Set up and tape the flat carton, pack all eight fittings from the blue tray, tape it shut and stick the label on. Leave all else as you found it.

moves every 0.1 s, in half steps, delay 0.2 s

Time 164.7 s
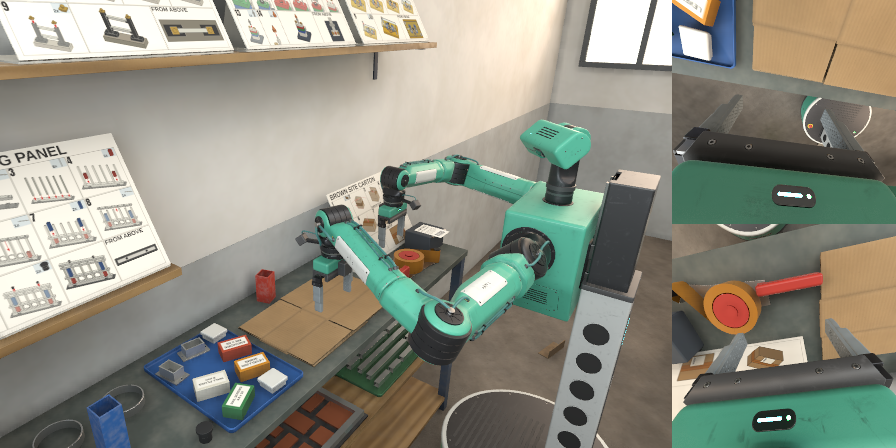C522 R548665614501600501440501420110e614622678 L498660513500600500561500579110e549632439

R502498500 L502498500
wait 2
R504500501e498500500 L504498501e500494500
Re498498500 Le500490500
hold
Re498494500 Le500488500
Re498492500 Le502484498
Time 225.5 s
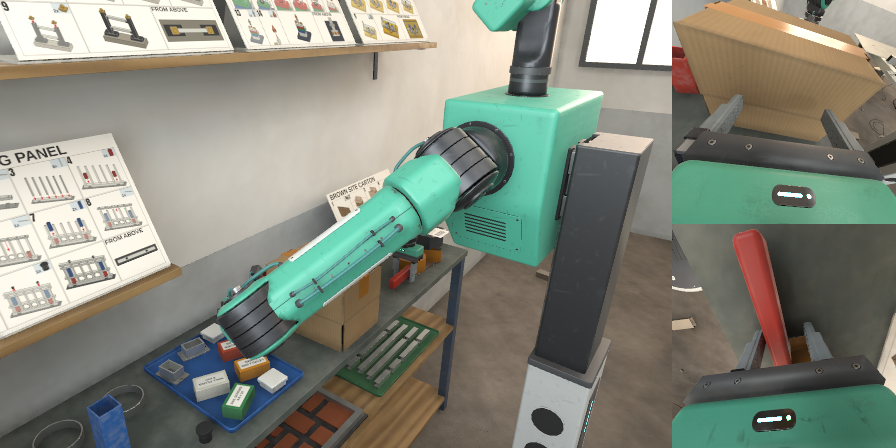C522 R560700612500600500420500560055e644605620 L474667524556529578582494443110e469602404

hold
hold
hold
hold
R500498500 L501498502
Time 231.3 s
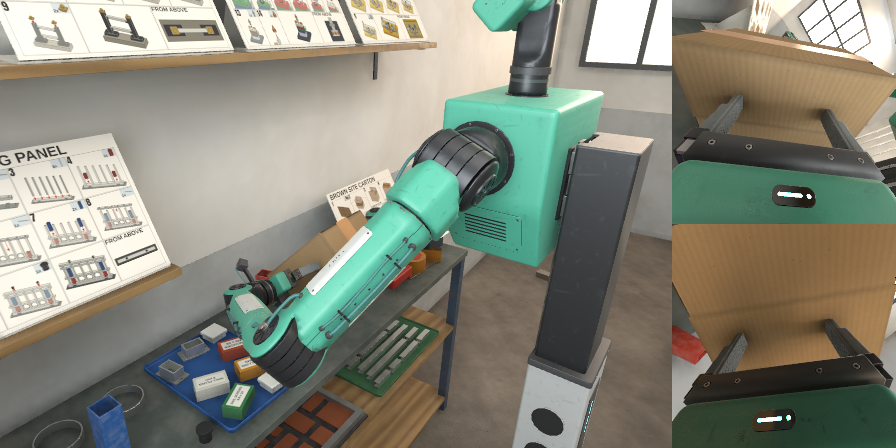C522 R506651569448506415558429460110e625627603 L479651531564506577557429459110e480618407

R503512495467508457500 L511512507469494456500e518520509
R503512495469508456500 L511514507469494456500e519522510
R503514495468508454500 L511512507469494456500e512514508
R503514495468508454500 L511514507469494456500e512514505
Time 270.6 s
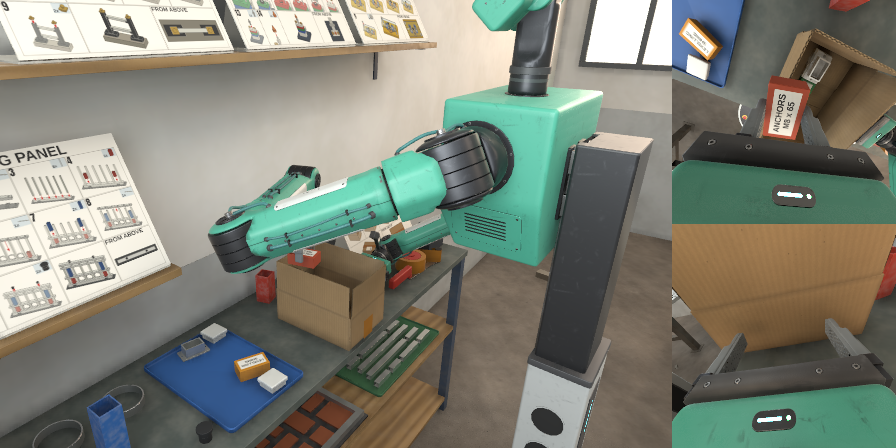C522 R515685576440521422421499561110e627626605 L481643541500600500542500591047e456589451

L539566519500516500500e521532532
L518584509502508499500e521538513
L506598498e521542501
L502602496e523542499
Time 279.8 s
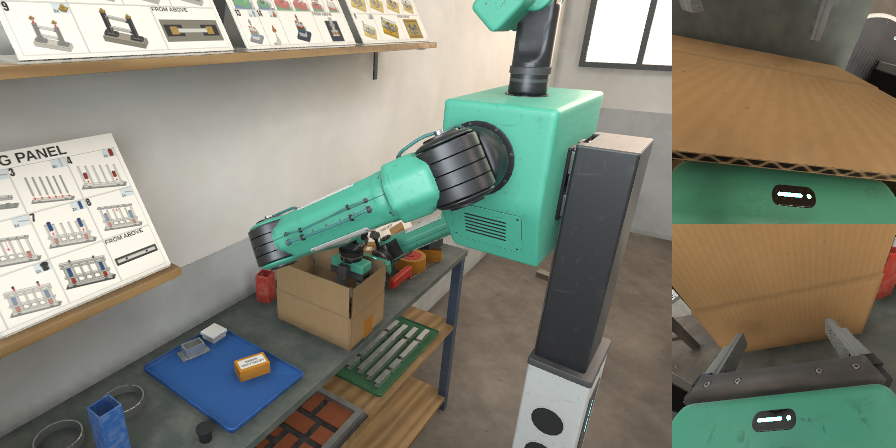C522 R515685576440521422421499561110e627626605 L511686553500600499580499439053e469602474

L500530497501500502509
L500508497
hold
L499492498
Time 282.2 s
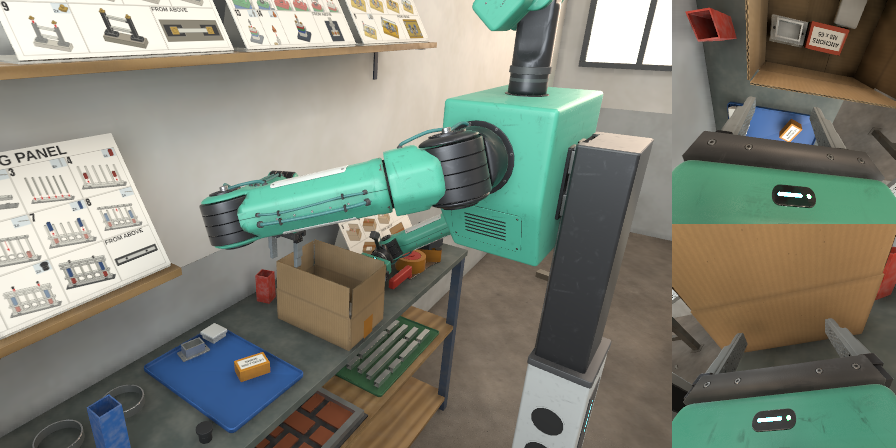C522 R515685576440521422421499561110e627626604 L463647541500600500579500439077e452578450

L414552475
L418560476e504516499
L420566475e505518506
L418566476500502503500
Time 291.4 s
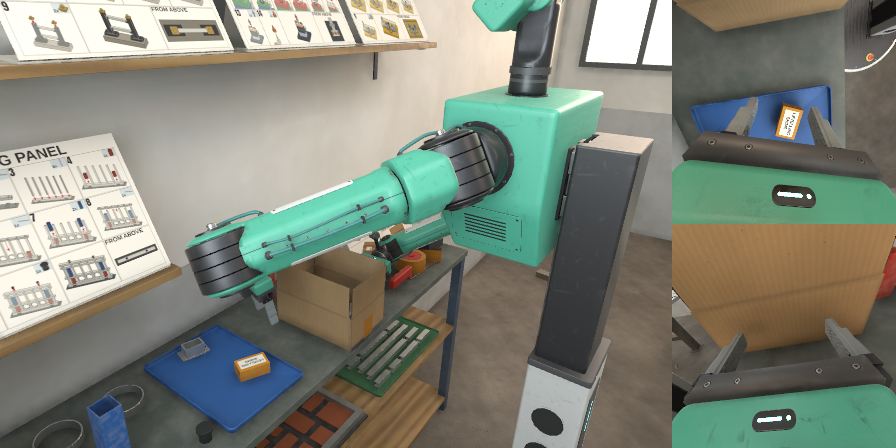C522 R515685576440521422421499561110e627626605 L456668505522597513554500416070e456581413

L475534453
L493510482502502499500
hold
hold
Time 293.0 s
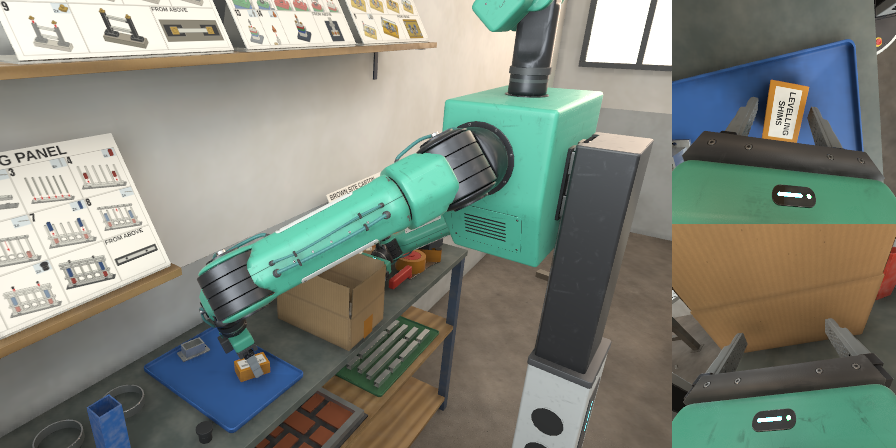C522 R515685576440521422421499561110e627626605 L448696494527595515548500412070e460591412

hold
L502498499500500500500
hold
L502498499500500500495
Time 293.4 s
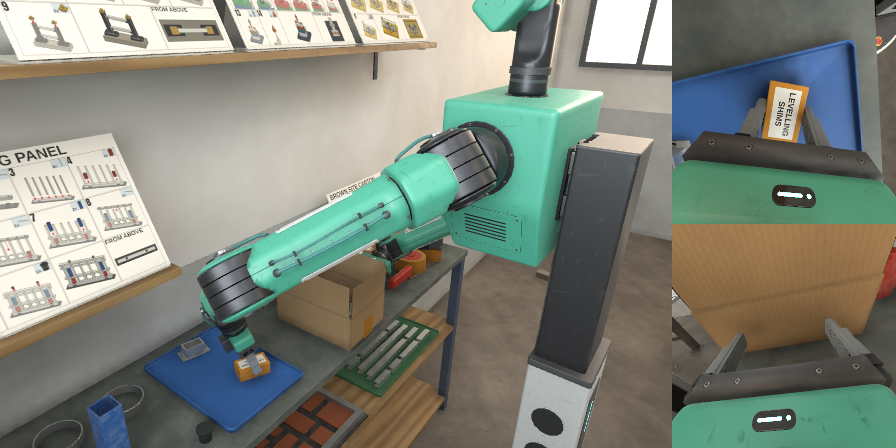C522 R515685576440521422421499561110e627626605 L448696494527595514548500412047e460591412

hold
L503492500
L503464500
L501432502
L500414500
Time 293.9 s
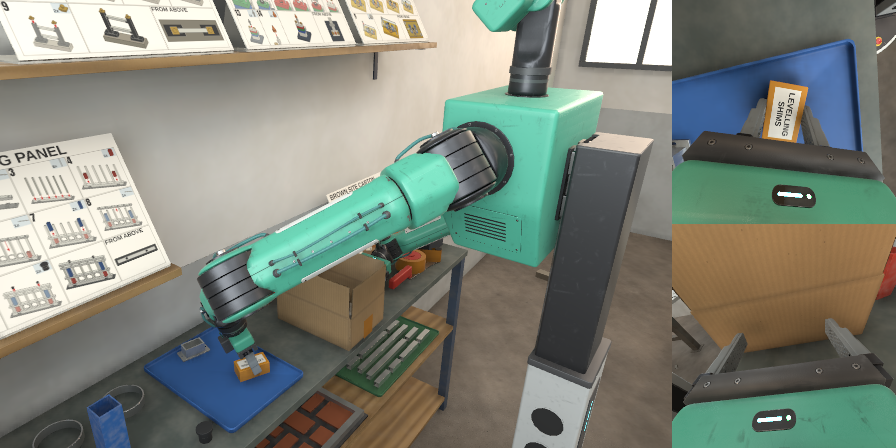C522 R515685576440521422421499561110e627626605 L448695494527595514548500412047e460591412

L502418499
L503448500
hold
L503498500
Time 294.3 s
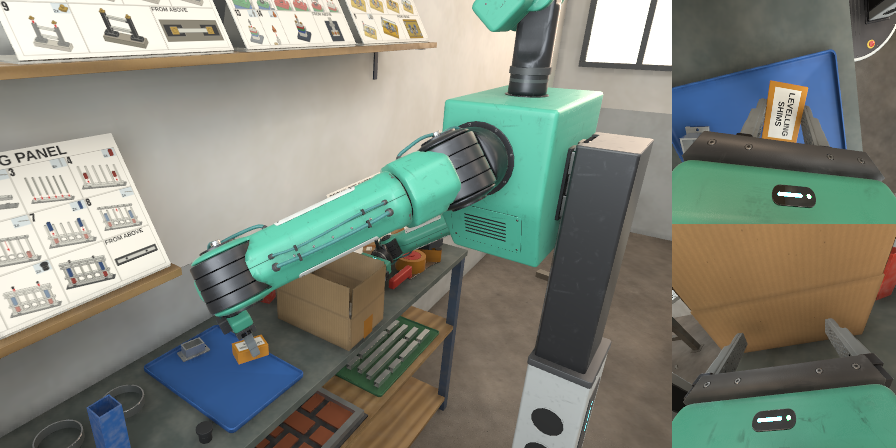C522 R515685576440521422421499561110e627626605 L448680493527595515548500412047e459584406

hold
L507492502500502500500
L531468519500516500500e491490515
L556442540500530500500e486484524
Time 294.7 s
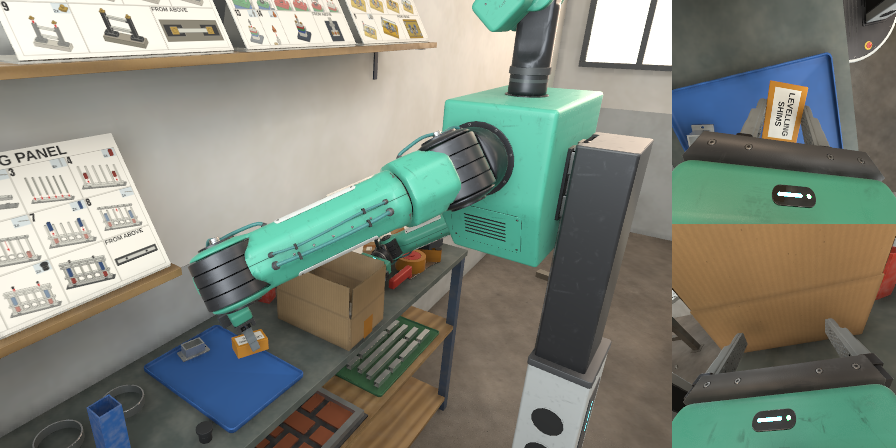C522 R515685576440521422421500561110e627626605 L448678494527595514548500412047e459583406

L568430551500538500500e482484535
L572428552500540500500
L570428551500542500500
L569428549500542500500
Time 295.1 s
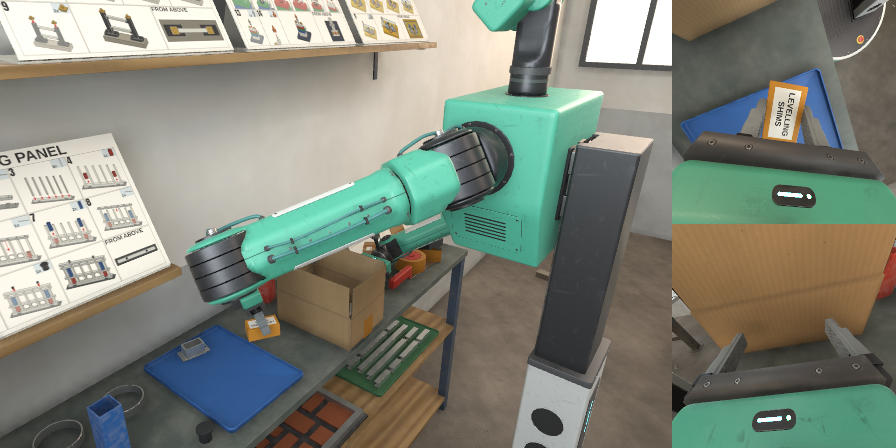C522 R515685576440521422421499561110e627626605 L457669500529595510532500405047e457581410

L571428548500540497500
L572428550500540497500
L572436553500540500500e484488575
L573448554500540500500e486488584
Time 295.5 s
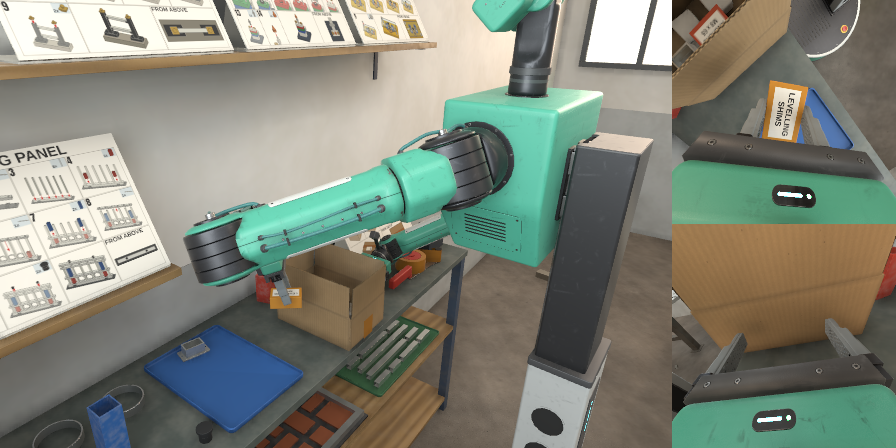C522 R515685576440521422421499561110e627626605 L472654510531595500502500400047e454579419

L577464556500540500500
L581480558500540500500
L585496562500540500500
L585506562500538500500
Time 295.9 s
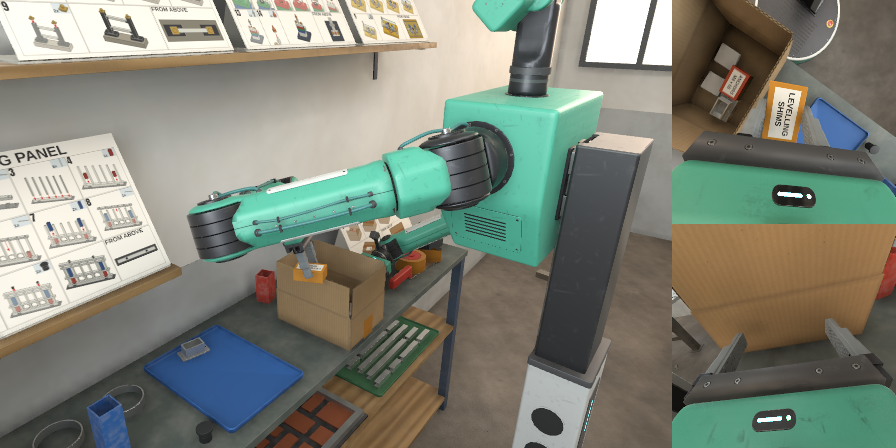C522 R515685576440521422421499561110e627626605 L487643522529595492473500404047e451577436

L577520556502534499500
L562534544502528499500e523522585
L541560528500518500500
L521582513500510500500
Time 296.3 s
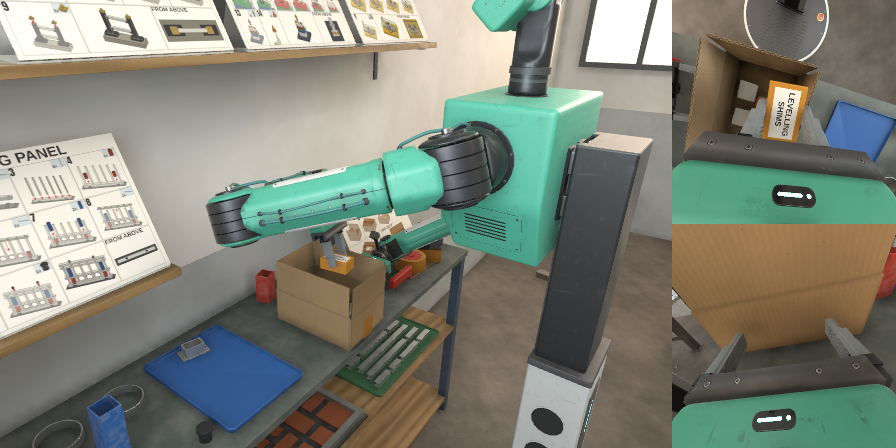C522 R515685576440521422421499561110e627626605 L504644534526595484447500415047e454581458

L508600501
L505602496
L510590490
L514572486e516532500
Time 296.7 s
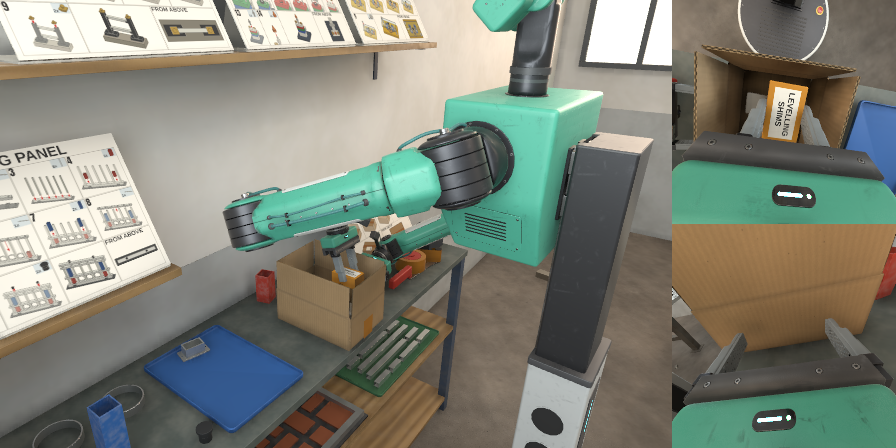C522 R515685576440521422421499561110e627626605 L510661539525595481440500420047e459589466

L513560487
L509556492
L503556495
L502558496
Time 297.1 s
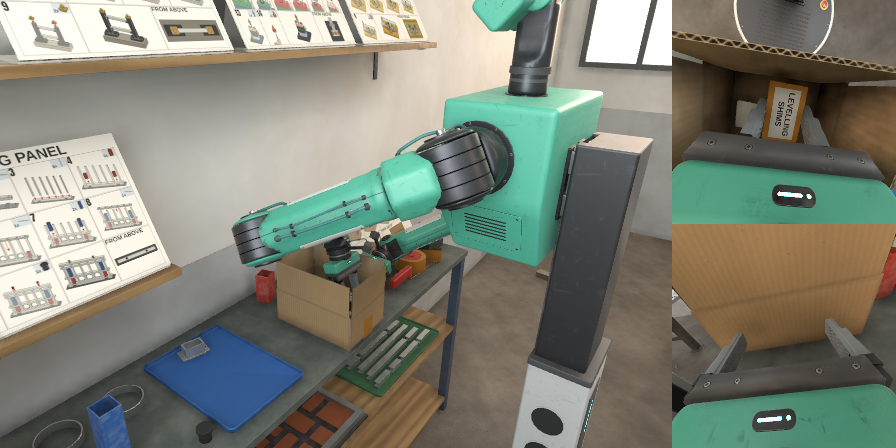C522 R515685576440521422421499561110e627626605 L512677537525595481440500420047e462597466

L499558498
L502554499501502502510
L502532499
L500510497
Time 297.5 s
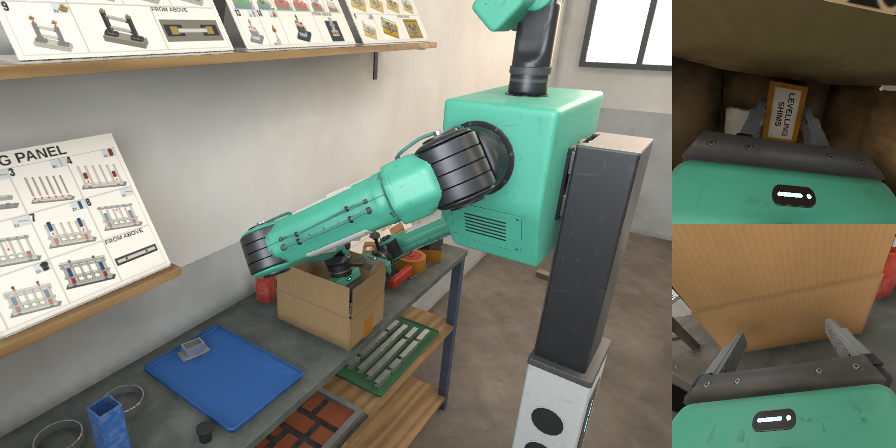C522 R515685576440521422421499561110e627626605 L513690537525595481440500420047e466603467

hold
L500490497
L502452499
L500410500e472456494
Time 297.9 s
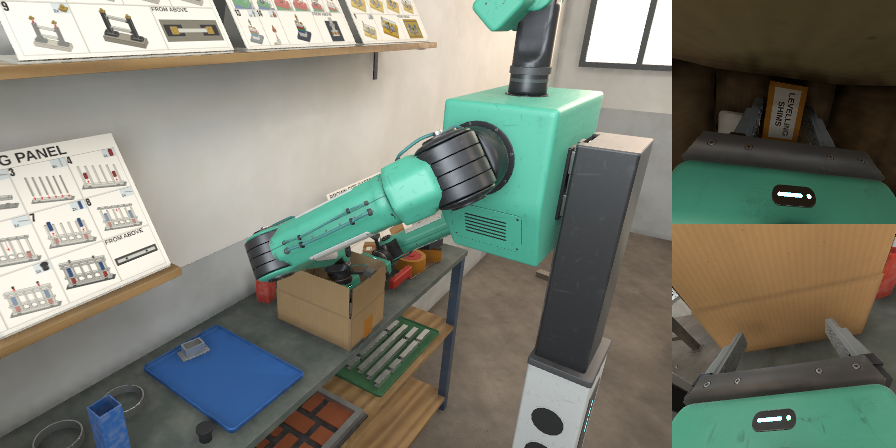C522 R515685576440521422421499561110e627626605 L513694537524595481439500421057e468605467

L498388501e468444495
L498386501500498500497e471446496
L494388502e475448498
L488390505e476448499
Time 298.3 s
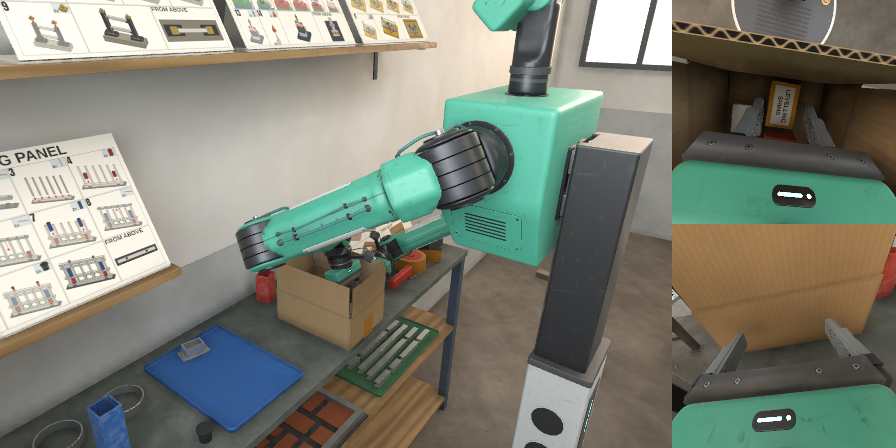C522 R515685576440521422421499561110e627626604 L512679537524595482439500421057e463598466

L471404503501494502500
L453424497502488506500
L427450487506478513500
L407472481508470519500
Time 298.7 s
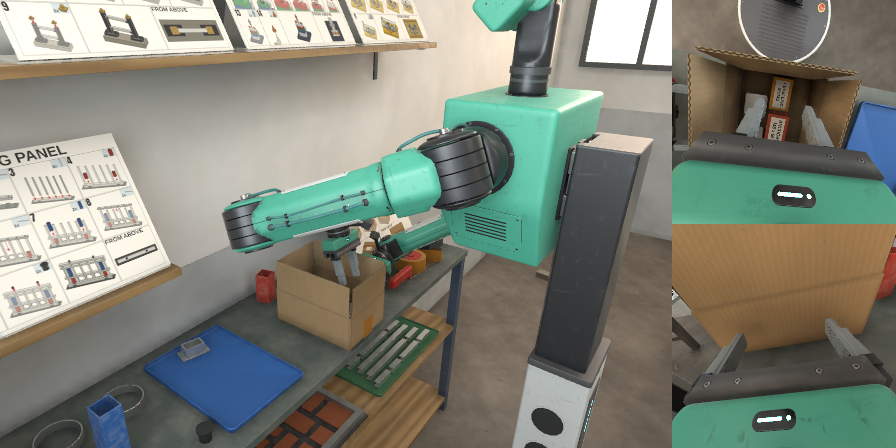C522 R515685576440521422421499561110e627626605 L509657538523596483441500419054e457587464

L393488474508464522500
L388492473509462524500
L388496473509462524500e489476439
L388502473508464525500e492478449
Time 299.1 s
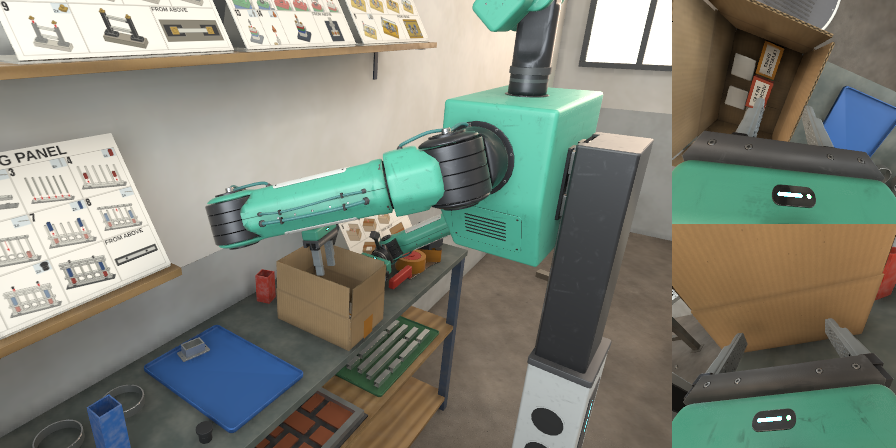C522 R515685576440521422421499561110e627626605 L491650535514599491459498409054e453580452

L392514472503464526500
L393524471500462526500
L395534470497462528500
L395542470494464528500
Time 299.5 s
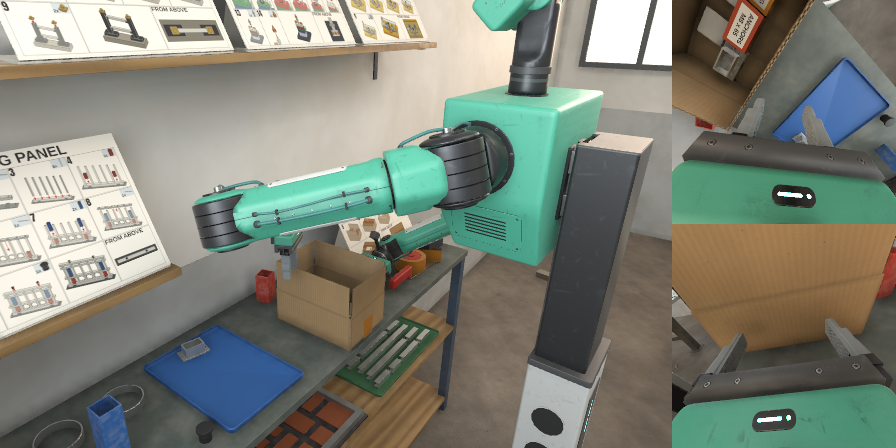C522 R515685576440521422421499561110e627626604 L467651530498600498485498401054e451576441

L398544470493464526500
L398544470493464526500
L399544469493464526500
L399544469494464528500e504516527
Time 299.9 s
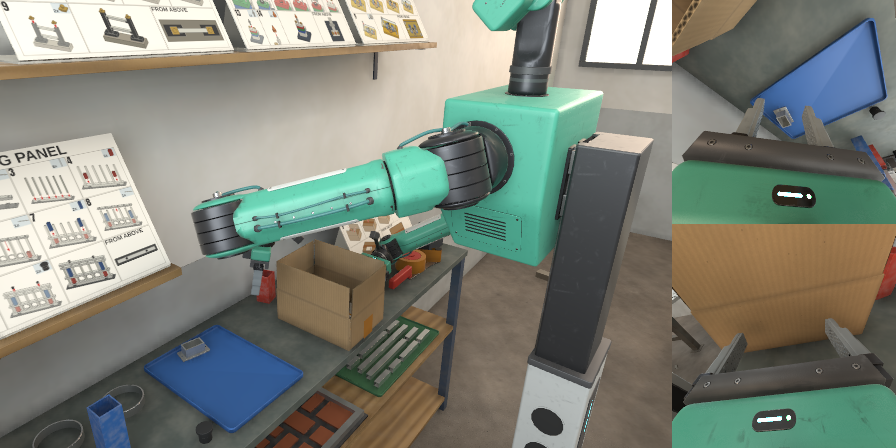C522 R515685576440521422421499561110e627626604 L444659524481598492513494401054e452578439

L399542469494462528500e505516535
L401540470494462528500
L401542470493464526500
L409540471492466525500
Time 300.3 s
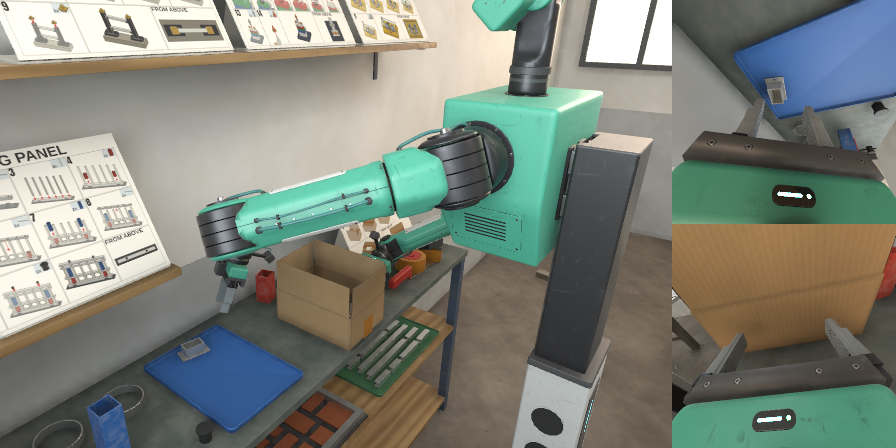C522 R515685576440521422421499561110e627626605 L422669518466592480540495409054e453581443

L442524480496478517500
hold
hold
hold
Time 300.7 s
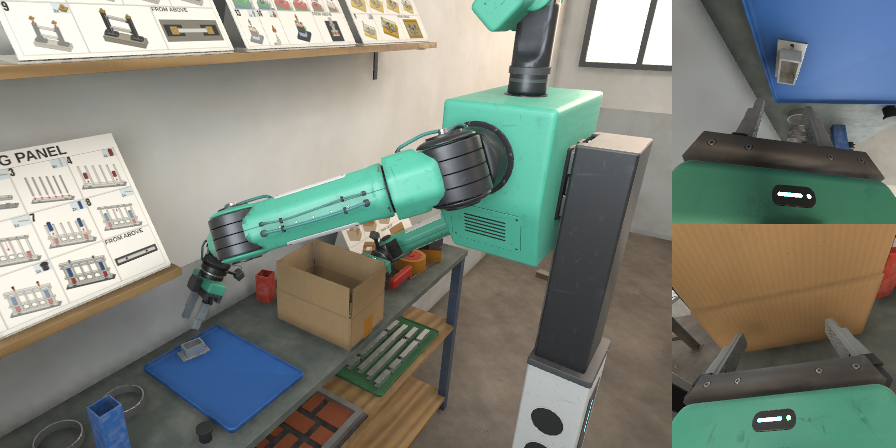C522 R515685576440521422421500561110e627626605 L404677512459585467561499421054e455587451

hold
hold
L501500502
hold
